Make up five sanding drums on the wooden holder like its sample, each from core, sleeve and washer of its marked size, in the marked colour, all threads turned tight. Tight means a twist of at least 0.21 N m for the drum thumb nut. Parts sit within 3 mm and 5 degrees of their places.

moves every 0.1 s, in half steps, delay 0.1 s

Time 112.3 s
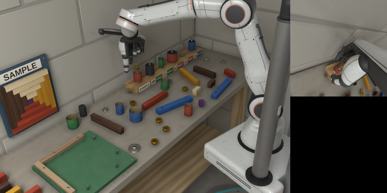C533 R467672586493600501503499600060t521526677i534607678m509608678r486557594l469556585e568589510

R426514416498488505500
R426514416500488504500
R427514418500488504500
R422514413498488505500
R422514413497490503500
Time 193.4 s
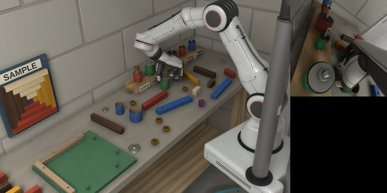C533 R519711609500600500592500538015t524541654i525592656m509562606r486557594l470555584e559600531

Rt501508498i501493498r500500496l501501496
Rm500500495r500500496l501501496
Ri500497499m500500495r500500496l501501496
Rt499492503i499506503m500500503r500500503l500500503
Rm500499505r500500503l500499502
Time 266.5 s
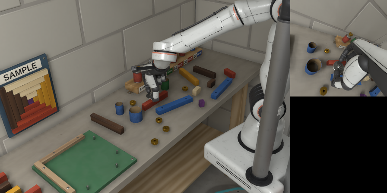C533 R496690548500600498474501597022t524537655i524596657m509564589r486560579l469559572e601583496

R535482609504522498500
R536482611504522500500
R536482606504520500500
R537482608504522498500
R535482609504520498500
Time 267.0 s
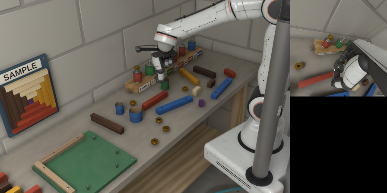C533 R505685577499600498493502600022t524537655i524596657m509564589r486560579l469559572e597583498

R535482609504520498500
R536482606504520498500
R535482609504520500500
R536482611504518500500
R536484611504516498500
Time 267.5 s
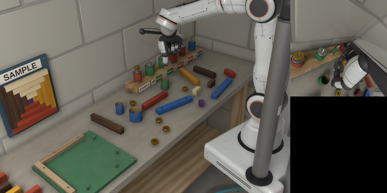C533 R515680607500600498512502599022t524537655i524596657m509564589r486560579l469559572e588584507

R536484611504516498500
R535486609504514498500
R534488603504512500500
R530494587504510500500
R525500574504508498500
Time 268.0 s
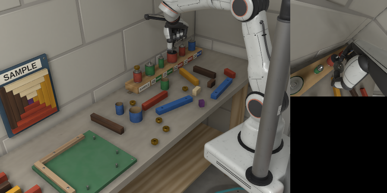C533 R524677637500600498526502597022t524537655i524596657m509564589r486560579l469559572e580589522

R516508554
R513514536503504501500
R508512518
R500506506
hold
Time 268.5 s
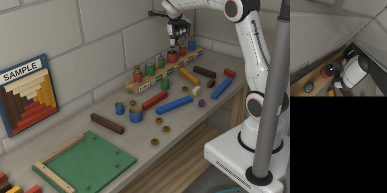C533 R529679650500600498530502595022t524537655i524596657m509564589r486560579l469559572e577593532

hold
R502498499502500499500
hold
hold
hold
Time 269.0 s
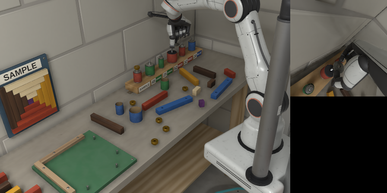C533 R529679651500600500530500595022t524537655i524596657m509564589r486560579l469559572e577593532

hold
R500496496
hold
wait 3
R499500498
R494500496
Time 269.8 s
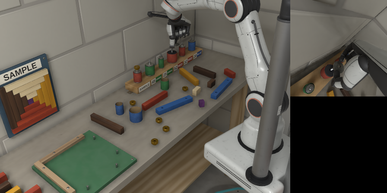C533 R528679650500600500530500595022t524537655i524596657m509564589r486560579l469559572e577593531

R491498495
R491498495
R492500497
R492500497
R492502497
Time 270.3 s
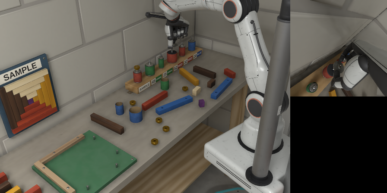C533 R526680650500600500530500595022t524537655i524596657m509564589r486560579l469559572e576593531

R494504496
R498506496
R501508497
R502508499
R502508499
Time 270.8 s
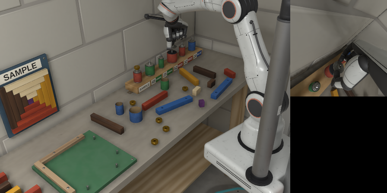C533 R525682649500600500530500595022t524537655i524596657m509564589r486560579l469559572e575594532

R502508499t499509497r499501500
R502510499
R504510498
R504508498
R504508498
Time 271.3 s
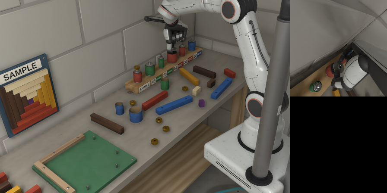C533 R524684649500600500530500595022t524537655i524596656m509564589r485561580l469559572e575594532

R504510498
R504508498
R504508498
R504510498
R504512498
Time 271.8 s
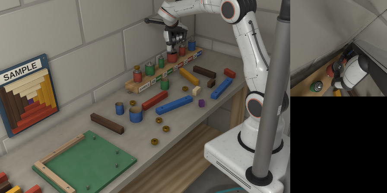C533 R524687649500600500530500595022t524537655i524596656m509564589r485561580l469559572e575594533

R504508500
R504508498
hold
hold
R502498499
hold
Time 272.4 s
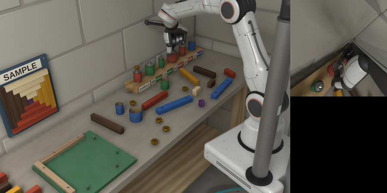C533 R524689649500600500530500595022t524536655i524596656m509564589r485561580l469559572e574595533

hold
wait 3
R504498498t501505499i501496499
Rt500499500i500499500
Ri500501500
Rt499498500i499502500
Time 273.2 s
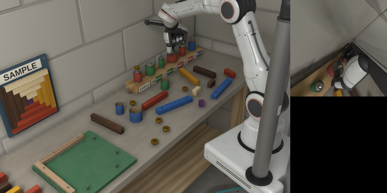C533 R524688649500600500530500595022t524536655i524596657m509564589r485561580l469559572e574595533

Rt499497500i499503500
R502498499t499497500i499504500m500499504r500499502l500499502
Rt500498500m500499508r500499505l501497507
Ri500502500m500499508r500498505l501498505
Rm500500509r500498509l502497505
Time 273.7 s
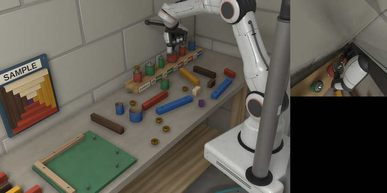C533 R525689649500600500530500595028t523533655i523600657m509562595r485560583l469557576e574595533

Rm499500508l501499506
Rr500499507
Rm500500503r500500503l500501504
Rr500500502l500500502
Rm500500501r500500501
hold
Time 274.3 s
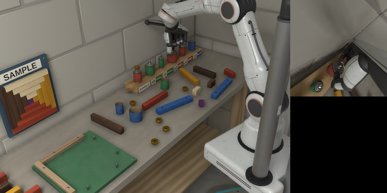C533 R525689649500600500530500595028t523532655i523601657m509562605r486558593l469555584e574595533

R501490497t500501500i500499500l501500501
R501472497
R498458486
R496456465
R491466437501498502500
R486480410
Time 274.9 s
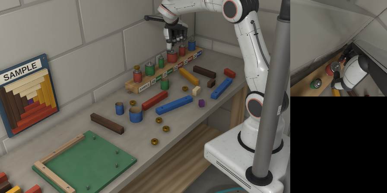C533 R524681646500600500530500595027t523533655i523600657m509562605r486558593l470555585e576593529

R483492392499498503500
R479502383499496503500
R480510380
R481514378498496501500
R479514379497496503500
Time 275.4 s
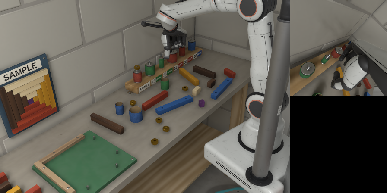C533 R519680617498600502528499596027t523533655i523600657m509562605r486558593l470555585e585585511

R480514380497496503500
R481514378497494503500
R480514380
R480514380494496502500
R480516380495494504500
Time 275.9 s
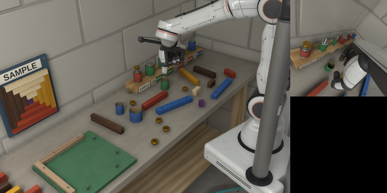C533 R513683584495600503524498597027t523533655i523600657m509562605r486558593l470555585e596583498

R480516380497494503500
R480516380497494503500
R480514380495494504500
R480514380
R480516380494496502500
